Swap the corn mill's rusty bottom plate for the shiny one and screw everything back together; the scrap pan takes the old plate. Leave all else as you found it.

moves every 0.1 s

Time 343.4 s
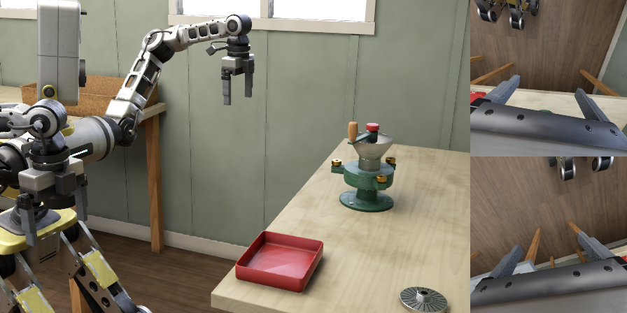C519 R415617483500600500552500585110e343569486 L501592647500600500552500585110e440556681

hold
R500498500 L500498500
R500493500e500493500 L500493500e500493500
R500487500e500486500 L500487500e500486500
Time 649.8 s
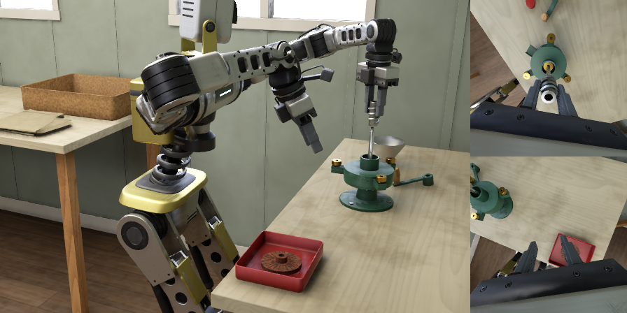C519 R542593538542591507515500401046e470546481 L592592609500600500548500412032e565552674

L500514501
L500524501
L500533500
L500537500e502513504
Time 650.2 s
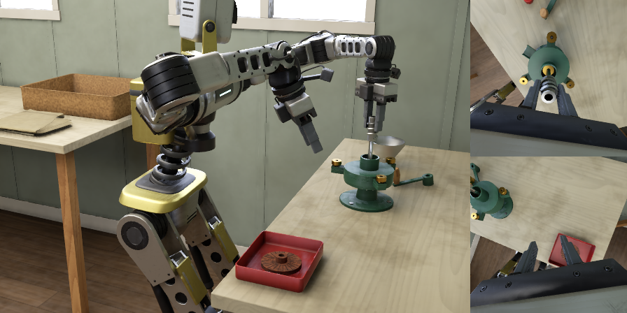C519 R542593538542591507515500401046e470546481 L592605609499600500548500412032e566557676

L500536500e502512503
L500532500e502512502
L500526500e501509502
L500517500
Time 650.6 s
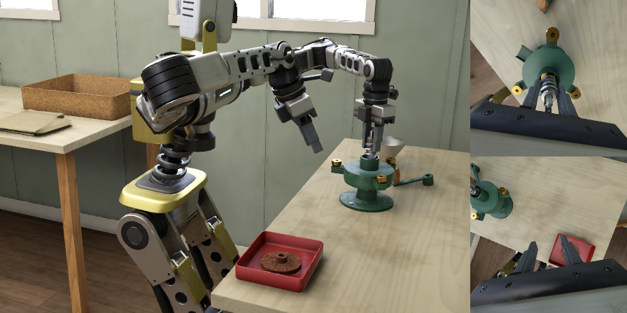C519 R542593538542591507515500401046e470546481 L592618609500600500548500412032e567562677

L500510500
hold
hold
hold
L500500500500500500516
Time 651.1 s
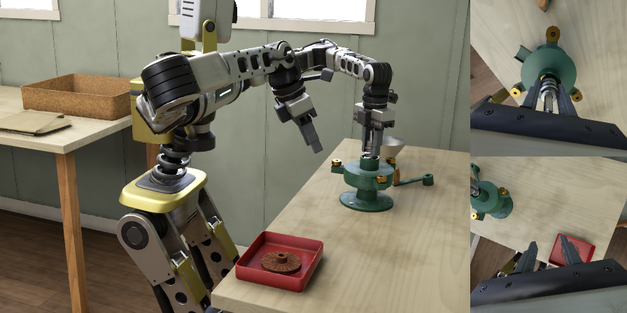C519 R542593538542591507515500401046e470546481 L592620609499600500548500412032e567563677

hold
hold
hold
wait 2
L500492500
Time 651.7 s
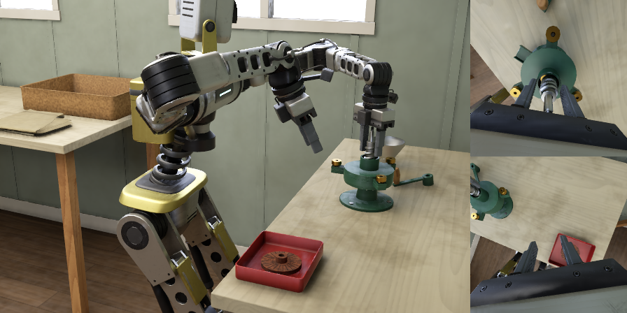C519 R542593538542591507515500401046e470546481 L592620609499600500548500412048e567563677

L500482500
L500476500500498500500
L502477502500496500476
L511485511500493500500
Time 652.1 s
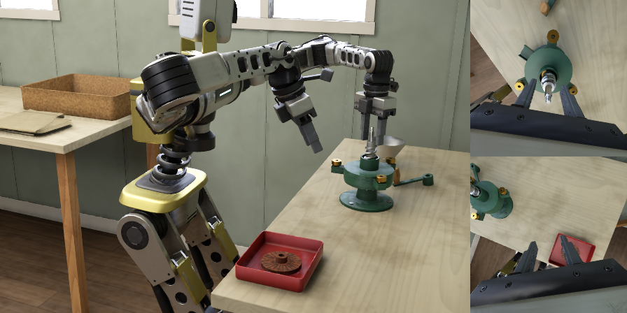C519 R542593538542591507515500401046e470546481 L592611609500600499550500414040e566560677

L520495521500489500500
L528501532500480500500
L532503539500471500500e493501517
L532504543500465500500e492502518
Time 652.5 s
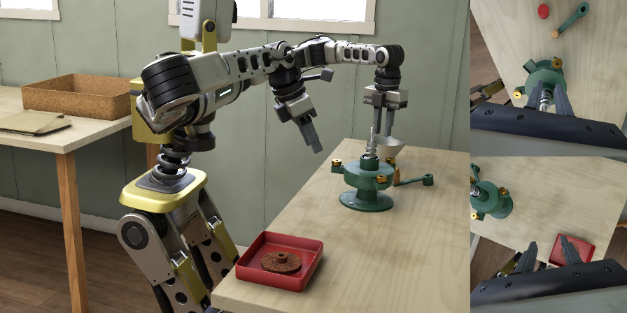C519 R542593538542591507515500401046e470546481 L604610623499600499574500432024e564561683

L531504545500462500500e493504516
L529505547501461500500e493503514
L527505548501461500500e493503513
L525504548500461499500e494504512
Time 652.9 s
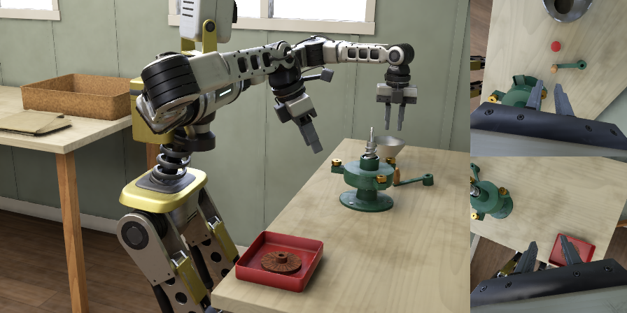C519 R542593538542591507515500401046e470546481 L615612640500600499598500478024e561562689

L522505549501462500500e494504510
L520506550501462500500e497504507
L519507551500461500500e497503506
L517508552500461500500
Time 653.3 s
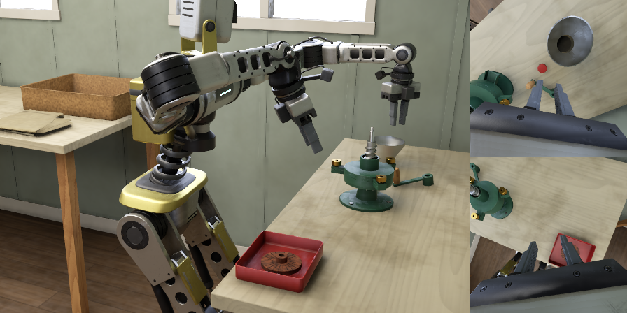C519 R542593538542591507515500401046e470546481 L625614663500600500593500537024e559564693

L515509551501463499500
L512511551501469499500
L509512550500476500500
L506516543500484500500
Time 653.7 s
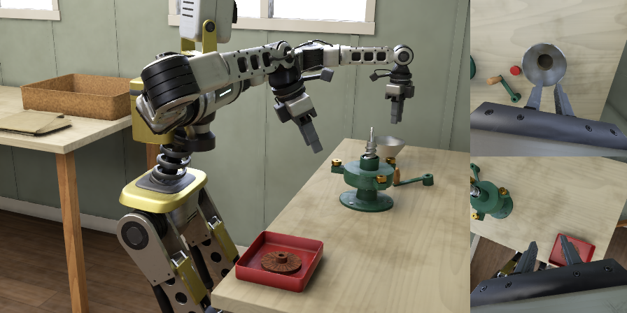C519 R542593538542591507515500401046e470546481 L631619689500600499558501581024e559567693

L504519531501492500500
L502519516
L501516504
L500509500
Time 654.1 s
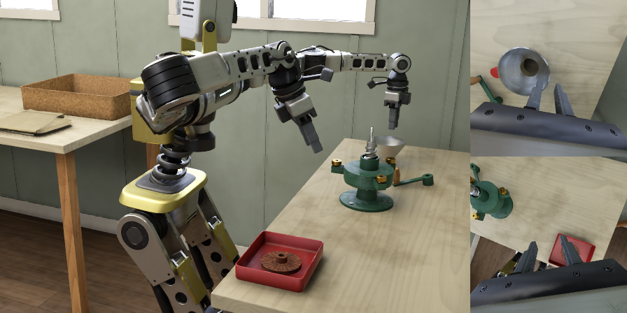C519 R542593538542591507515500401046e470546481 L632627697500600500552500585024e560571692

hold
hold
hold
hold
L500505500
